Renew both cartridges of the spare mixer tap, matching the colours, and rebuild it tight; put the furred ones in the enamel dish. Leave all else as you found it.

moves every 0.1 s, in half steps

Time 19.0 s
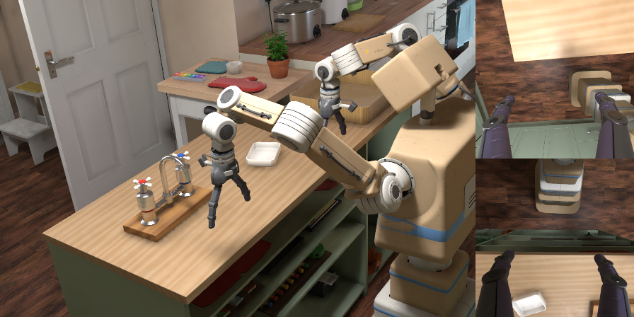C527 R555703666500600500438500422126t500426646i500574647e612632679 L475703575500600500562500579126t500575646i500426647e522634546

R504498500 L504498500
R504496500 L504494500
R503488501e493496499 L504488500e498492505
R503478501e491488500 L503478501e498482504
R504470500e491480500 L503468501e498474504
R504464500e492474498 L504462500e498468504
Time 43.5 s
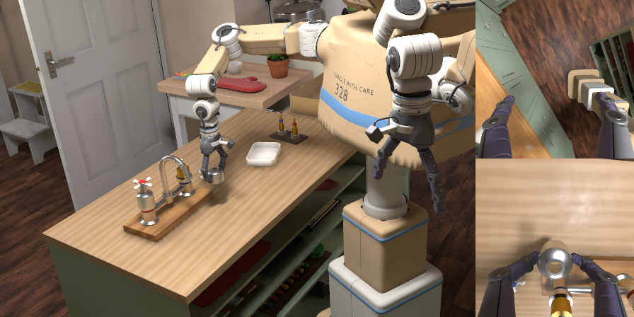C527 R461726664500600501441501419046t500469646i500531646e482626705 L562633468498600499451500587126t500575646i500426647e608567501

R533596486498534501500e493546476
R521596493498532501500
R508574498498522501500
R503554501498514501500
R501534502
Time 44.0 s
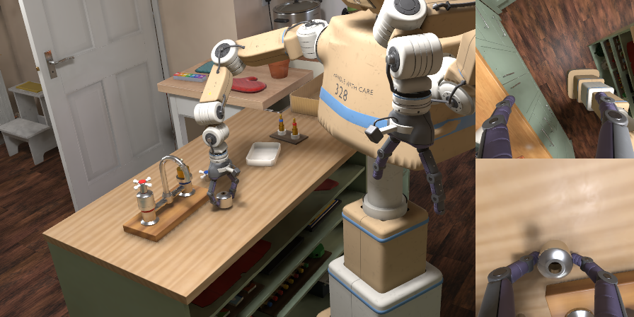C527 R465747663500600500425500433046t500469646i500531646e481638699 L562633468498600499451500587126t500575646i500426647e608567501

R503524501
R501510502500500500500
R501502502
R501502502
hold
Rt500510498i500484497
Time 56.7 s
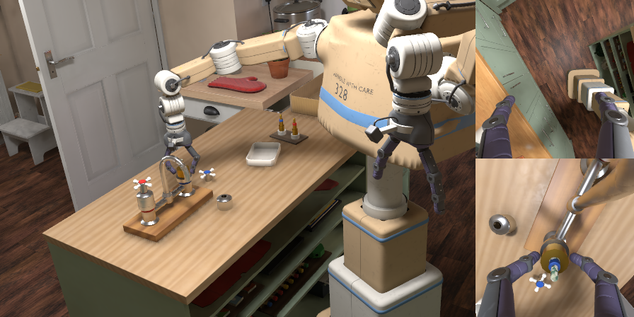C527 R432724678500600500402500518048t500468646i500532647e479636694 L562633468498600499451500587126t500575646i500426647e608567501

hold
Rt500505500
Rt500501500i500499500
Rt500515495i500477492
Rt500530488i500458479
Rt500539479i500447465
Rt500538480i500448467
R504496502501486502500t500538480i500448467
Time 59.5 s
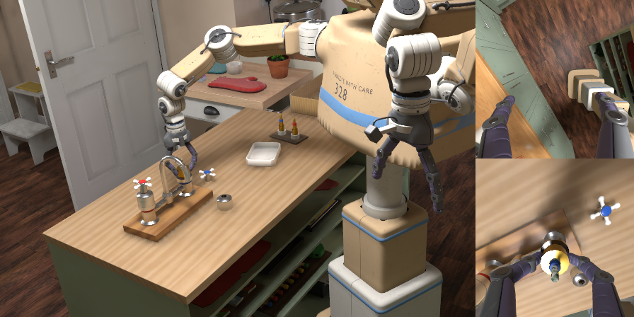C527 R432724679500600500582500557035t500475645i500526646e477625693 L561633468498600499451500587126t500575646i500426647e608567501

R506494494500382500500e499502494
R507494496500384500500e497506495
R507494496500386500500e500506496
R508494498500394500500e500500496
R508494498500408500500
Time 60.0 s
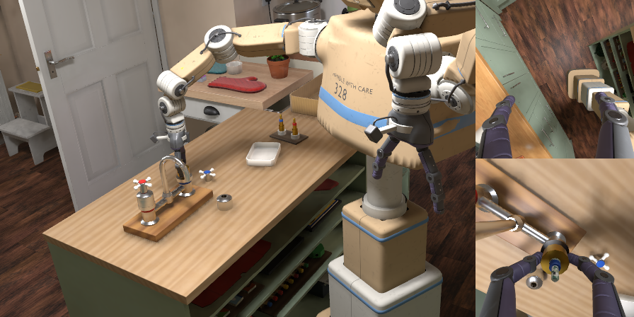C527 R432724678499600500496500600035t500475645i500526646e477625694 L561633468498600499451500587126t500575646i500426647e608567501

R506494499499438498500
R507494501499470498500
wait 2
Rt500529487i500457478
Rt500511497i500484496
Rt500499500i500501500
Rt500497500i500503500
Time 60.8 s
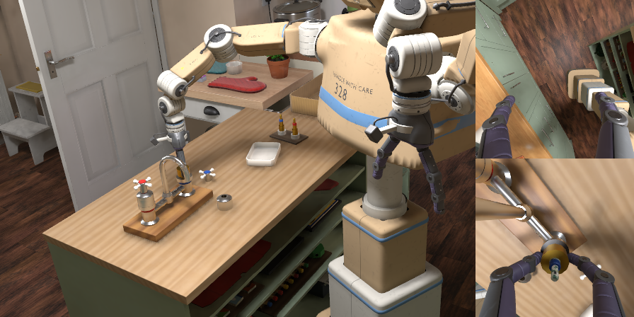C527 R432724678500600500476500597038t500473645i500527646e477624693 L562633468498600499451500587126t500575646i500426647e609567501

Rt500497500i500503500
hold
Rt500499500
hold
R503498498500504500500i500501500
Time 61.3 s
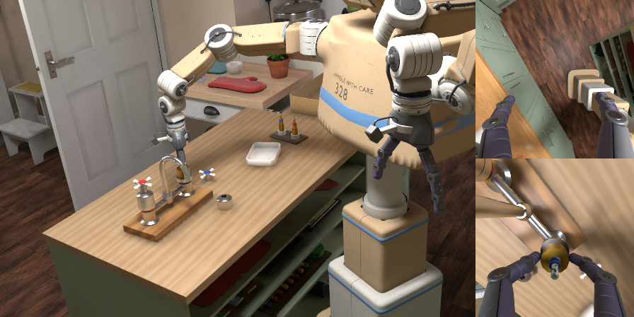C527 R432724678500600500477500597044t500470645i500530646e477624693 L562633468498600499451500587126t500575646i500426647e608567501

R503498498500528500500t500499500i500502500
R503496501500558500500t500498500
R504496502501586502500
R503496501501606502500t500499501
R503496501500612500500
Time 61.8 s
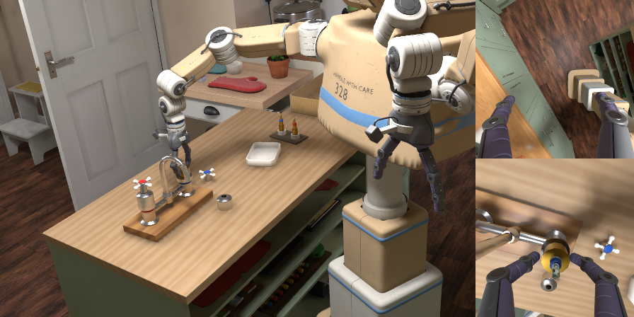C527 R432723678500600500543500590047t500468646i500532646e478626694 L562633468498600499451500587126t500575646i500426647e608567501

R503498501500614500500
R504498500500616500500
R504496500500612500500
R503496501500612500500
R504498500500616500500
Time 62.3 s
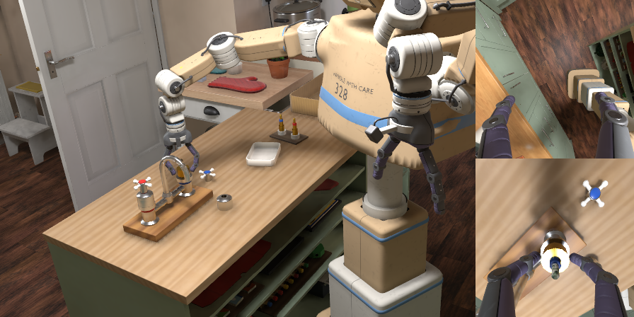C527 R432724678500600500600500506047t500468646i500532646e478630695 L562633468498600499451500587126t500575646i500426647e608567501

R504498500500614500500
R503496501500612500500
R504496500500614500500
R504496500500612500500
R504496500500614500500e499500494
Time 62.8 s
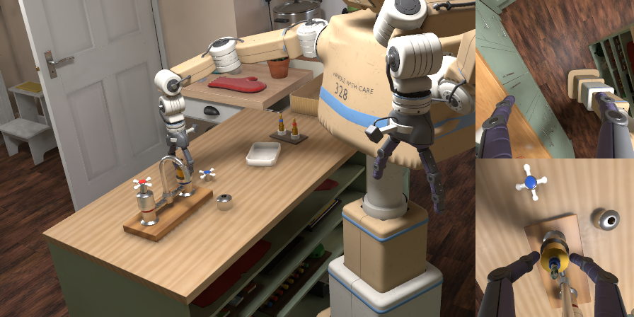C527 R432724678500600500557500417047t500468646i500532646e479634695 L562633468498600499451500587126t500575646i500426647e608567501

R504498500500616500500
R503496501500616500500e498500492
R504498500500614500500
R502496499500614500500e498500492
R504496500500614500500e499498494
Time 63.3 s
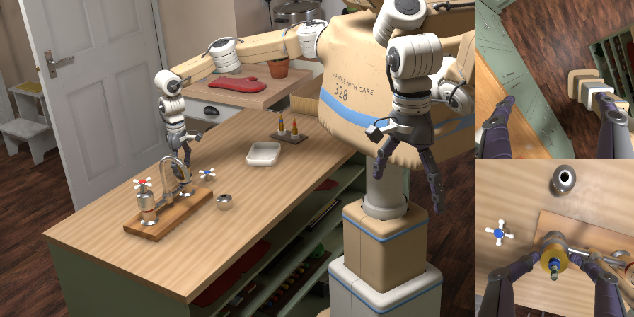C527 R432724678500600500457500410047t500468646i500532646e479634695 L562633468498600499451500587126t500575646i500426647e608567501

R503496501500616500500
R504496500500616500500e498498492
R504498500500614500500
R503496501501610502500e497498495
R504498500500598500500
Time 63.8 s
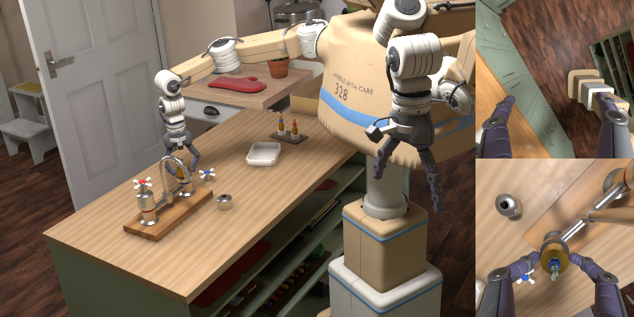C527 R432724678500600500400500491047t500468646i500532646e479634695 L562633468498600499451500587126t500575646i500426647e608567501

R503496501500574500500
R504496500500544500500e499498494
R504496500
hold
hold
Rt500505500i500495500
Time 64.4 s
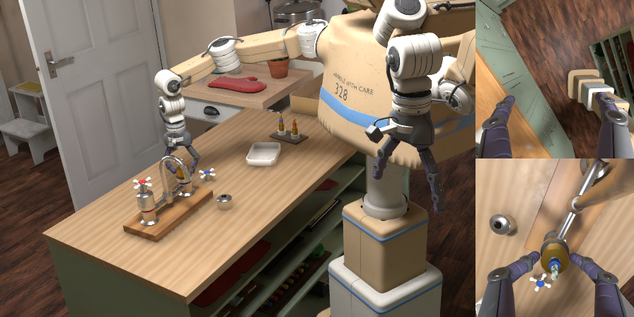C527 R432724678500600500402500518047t500468646i500532646e479633695 L562633468498600499451500587126t500575646i500426647e608567501

hold
Rt500505500
Rt500501500i500499500
Rt500515495i500479493
Rt500530488i500459481
R503496501500496500500t500539479i500447467
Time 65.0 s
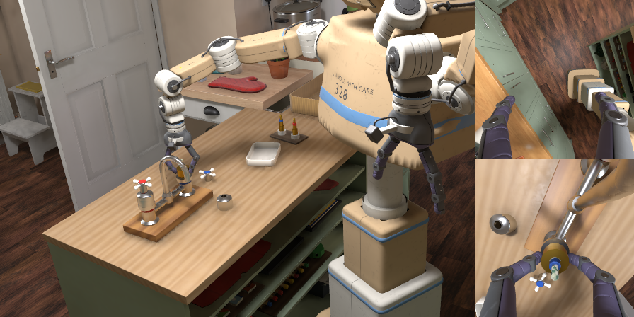C527 R432724678500600500402500517036t500474646i500526646e479634695 L562633468498600499451500587126t500575646i500426647e608567501

R503496501500472500500i500449468
R503496501501442502500t500539479i500448467
R503494501499416503500
R503494501498396501500t500538480
R502496499500386500500
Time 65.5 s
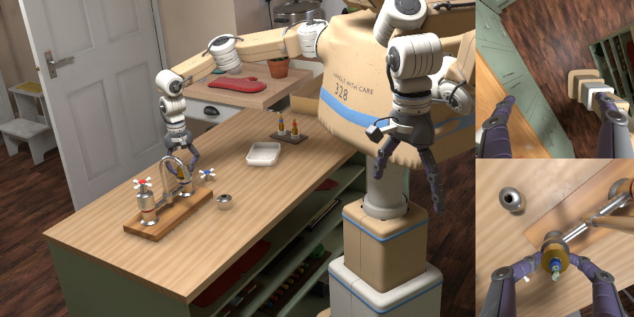C527 R433724678500600500408500461034t500475645i500526646e479632696 L562633468498600499451500587126t500575646i500426647e608567501

R502494499500386500500
R502494499500384500500e493482488
R502496499500386500500
R502494499501386502500
R502494499501384502500
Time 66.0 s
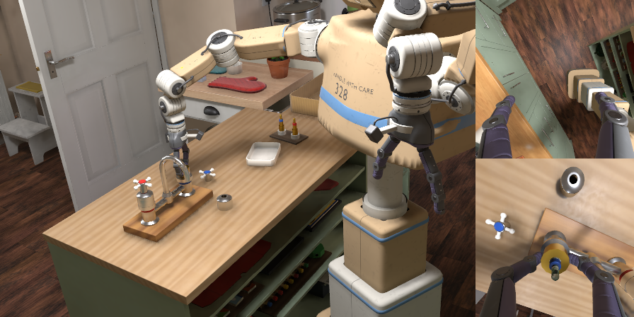C527 R432724678500600500489500401035t500475645i500526646e478628695 L562633468498600499451500587126t500575646i500426647e608567501

R503494498500386500500
R502494496500386500500
R502494496500384500500
R503494498500386500500
R503494498500386500500
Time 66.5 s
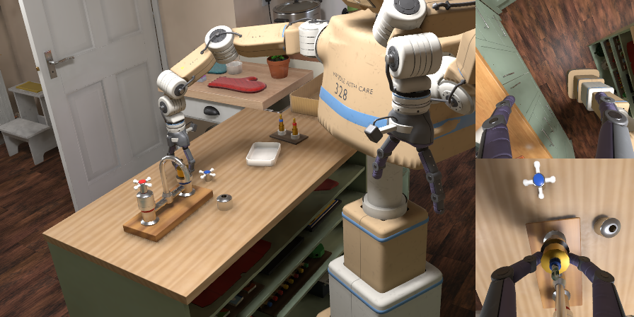C527 R432724678500600500581500441034t500475645i500526646e477625694 L561633468498600499451500587126t500575646i500426647e608567501

R503494498500386500500e498502492
R505494497500384500500
R505494497500384500500e499504494
R505494497500386500500
R505494497498388501500e496506498
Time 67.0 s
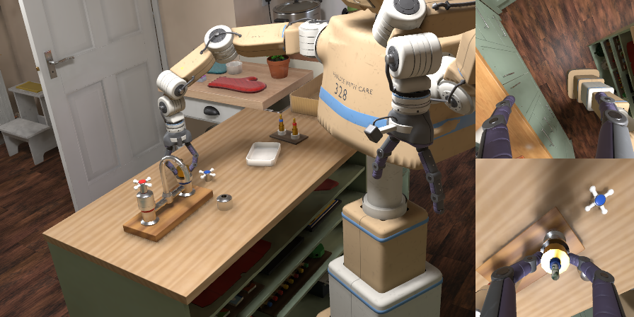C527 R432724678500600500592499540034t500475645i500526646e477625693 L561633468498600499451500587126t500575646i500426647e608567501

R505494497498386501500
R506494499500386500500e499502494
R506494499501384502500
R504496500500386500500e498504492
R504494500500402500500
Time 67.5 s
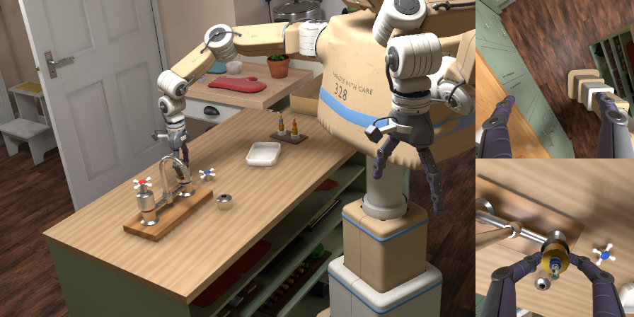C527 R432724678500600500512500599034t500475645i500526646e477625694 L562633468498600499451500587126t500575646i500426647e608567501

R504494500500424500500
R504496500500458500500
R504494500500486500500
hold
hold
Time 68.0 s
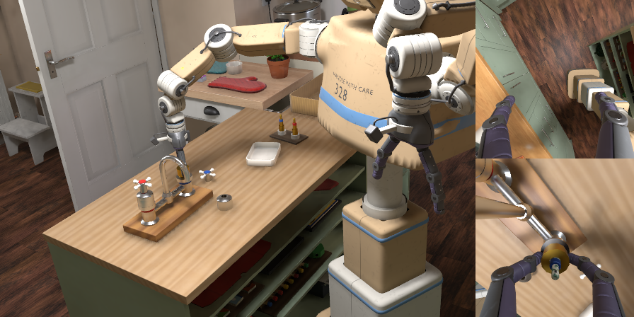C527 R432723678500600500476500597035t500475645i500526646e477624693 L561633468498600499451500587126t500575646i500426647e608567501

Rt500521492i500470488
Rt500501500i500499500
Rt500498500i500502500
Rt500496500i500503500
Ri500502500
Rt500498500
Ri500501500
Rt500498500i500501500
